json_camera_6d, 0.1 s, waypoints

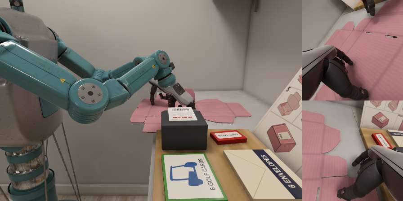R 117 55 722, 5 78 62, 74 38 -55, 47, tips 15 5 125, 15 89 126, 6 44 74. L 49 16 933, 4 96 28, -91 -9 41, 48, tips 15 -4 124, 15 -91 125, 6 -43 74. Base. Camera 1118, -4 -96 -28
{"right": {"position": [0.117, 0.055, 0.722], "rotation": [0.665, -0.488, 0.565, 0.745, 0.384, -0.546], "gripper": 0.047, "thumb": [0.015, 0.005, 0.125], "index": [0.015, 0.089, 0.126], "middle": [0.006, 0.044, 0.074]}, "left": {"position": [0.049, 0.016, 0.933], "rotation": [-0.422, 0.274, -0.864, -0.906, -0.086, 0.415], "gripper": 0.048, "thumb": [0.015, -0.004, 0.124], "index": [0.015, -0.091, 0.125], "middle": [0.006, -0.043, 0.074]}, "base": [0.000, 0.000, 0.000]}

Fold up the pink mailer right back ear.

{"right": {"position": [0.120, 0.065, 0.724], "rotation": [0.679, -0.498, 0.539, 0.731, 0.390, -0.560], "gripper": 0.046, "thumb": [0.015, 0.005, 0.125], "index": [0.015, 0.089, 0.126], "middle": [0.006, 0.044, 0.074]}, "left": {"position": [0.049, 0.015, 0.933], "rotation": [-0.430, 0.269, -0.862, -0.901, -0.063, 0.429], "gripper": 0.049, "thumb": [0.015, -0.003, 0.124], "index": [0.015, -0.091, 0.125], "middle": [0.006, -0.044, 0.074]}, "base": [0.000, 0.000, 0.000]}
